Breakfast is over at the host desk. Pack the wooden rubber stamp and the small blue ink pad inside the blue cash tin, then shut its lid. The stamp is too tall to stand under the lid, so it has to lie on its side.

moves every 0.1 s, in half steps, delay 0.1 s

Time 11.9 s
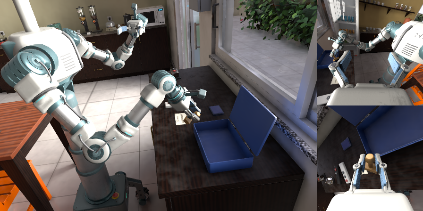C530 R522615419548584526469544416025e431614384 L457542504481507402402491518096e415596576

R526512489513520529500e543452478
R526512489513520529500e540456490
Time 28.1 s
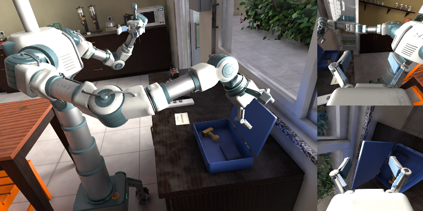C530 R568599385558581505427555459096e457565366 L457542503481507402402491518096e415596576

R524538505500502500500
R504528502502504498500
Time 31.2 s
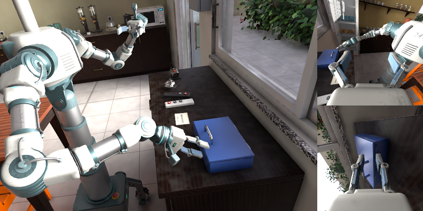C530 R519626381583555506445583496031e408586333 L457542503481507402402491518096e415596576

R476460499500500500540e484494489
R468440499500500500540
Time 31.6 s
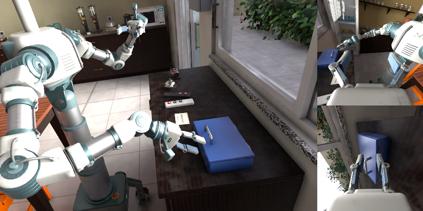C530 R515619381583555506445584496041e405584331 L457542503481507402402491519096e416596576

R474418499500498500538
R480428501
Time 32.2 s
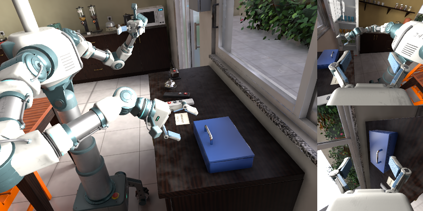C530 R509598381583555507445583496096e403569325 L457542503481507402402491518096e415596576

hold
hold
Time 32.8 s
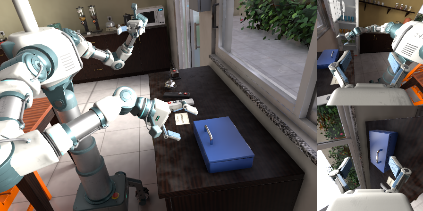C530 R509598381583555507445583496096e403569325 L457542503481507402402491518096e415596576

hold
hold
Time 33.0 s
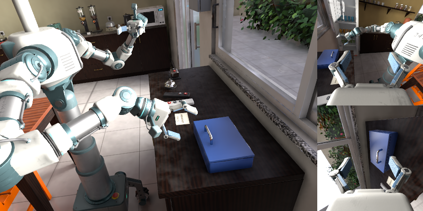C530 R509598381583555507445583496096e403569325 L457542503481507402402491518096e415596576

hold
hold
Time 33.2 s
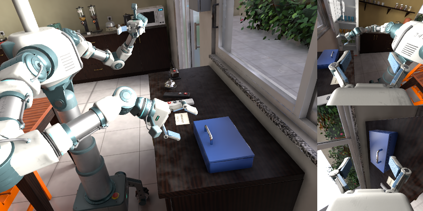C530 R509598381583555507445583496096e403569325 L457542503481507402402491518096e415596576

done
